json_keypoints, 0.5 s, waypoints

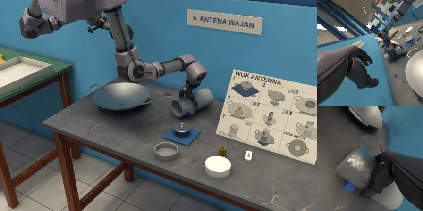R 431 -256 833, 23 -15 -96, 6 99 -14, 84, tips 14 -3 125, 25 98 126, 5 94 125, -15 95 122, -38 92 107. L 356 172 1070, 39 -38 -84, -28 82 -50, 50, tips 15 -14 124, 23 -79 126, 5 -79 125, -14 -79 122, -35 -80 109. Base. Camera -610 -1299 1642, 55 68 -49, 77 -64 -2
{"right": {"points": [402.8, -238.4, 948.0, 427.7, -307.7, 839.8, 434.0, -204.6, 825.5], "thumb": [14.5, -3.0, 125.0], "index": [25.2, 98.3, 126.3], "middle": [5.0, 94.2, 125.5], "ring": [-15.1, 95.0, 121.9], "little": [-37.6, 92.5, 107.5]}, "left": {"points": [309.3, 217.7, 1170.4, 346.0, 200.4, 1052.2, 365.2, 143.2, 1087.1], "thumb": [15.2, -14.5, 124.4], "index": [23.4, -79.1, 125.7], "middle": [5.0, -79.1, 124.8], "ring": [-13.7, -79.1, 121.7], "little": [-35.1, -80.4, 109.5]}, "base": [0.0, 0.0, 0.000]}

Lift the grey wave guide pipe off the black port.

{"right": {"points": [413.6, -183.6, 956.1, 439.0, -245.8, 847.0, 444.5, -156.8, 834.7], "thumb": [17.1, 47.4, 122.1], "index": [23.4, 73.9, 128.9], "middle": [5.0, 76.2, 123.5], "ring": [-14.2, 84.8, 122.5], "little": [-37.9, 91.6, 108.4]}, "left": {"points": [309.4, 217.8, 1170.5, 346.0, 200.7, 1052.2, 365.3, 143.1, 1087.2], "thumb": [15.2, -14.4, 124.3], "index": [23.6, -79.3, 125.7], "middle": [5.0, -79.9, 125.3], "ring": [-13.7, -79.0, 121.7], "little": [-34.7, -80.3, 109.5]}, "base": [0.0, -0.1, 0.000]}
